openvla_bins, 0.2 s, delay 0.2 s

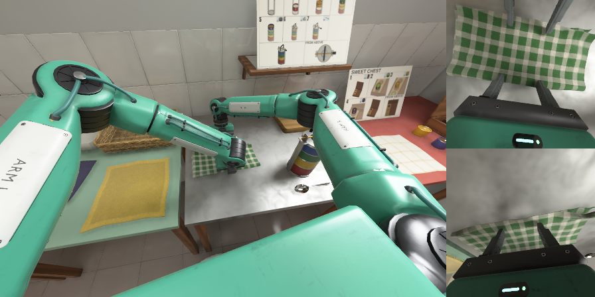R -1 -3 755, 7 90 42, 98 -13 12, 72. L 21 87 666, -7 37 93, 98 -13 12, 72. Base. Camera 573, 0 -68 -73

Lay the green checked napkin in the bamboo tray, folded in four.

128 128 128 128 128 128 167 128 128 128 128 128 128 167 128 128 128
